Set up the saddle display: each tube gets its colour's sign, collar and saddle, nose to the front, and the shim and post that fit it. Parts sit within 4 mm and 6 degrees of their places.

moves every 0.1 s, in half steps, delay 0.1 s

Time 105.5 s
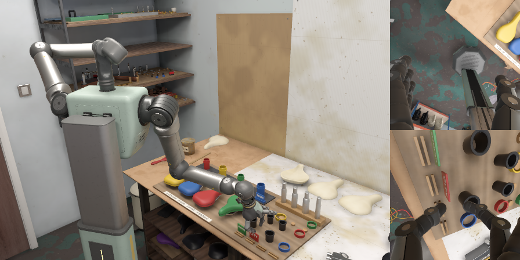C521 R558740565526595519577468556027t500477645i523602629m500522647r477602629e473686610 L373629711500600499595500469126t500576645i523426647m500426647r477426647e310549673

R501538498t500501500i500500501m500499500r500501500
R501538498t500503499m500496499r500500501
R499530497t500507498i500496504m500490497r500496504
R498518499t500500501i500500499m500501501r500499500
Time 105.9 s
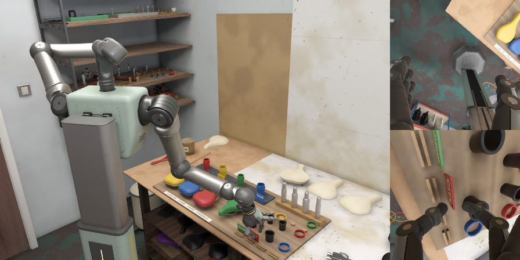C521 R558747565526594520577467555022t500479644i523603629m500519646r477603629e475686611 L373629711500600499595500469126t500576645i523426647m500426647r477426647e310549673

R498508499t500498501i500501499r500501499
Rm500506502
Ri500504497
hold
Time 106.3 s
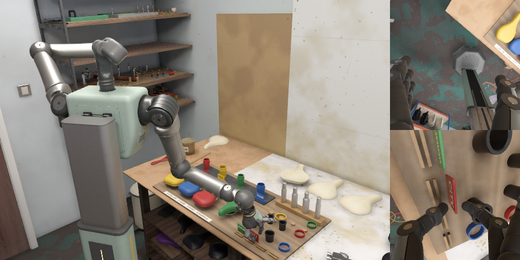C521 R558750565526594520577467555021t500480645i523600631m500519647r477602629e475686611 L373629711500600499595500469126t500576645i523426647m500426647r477426647e310549673

Rt500501500i500501498m500498500
R499500497t500505500m500495500
Rm500495500
Rt500505500i500501500m500495500
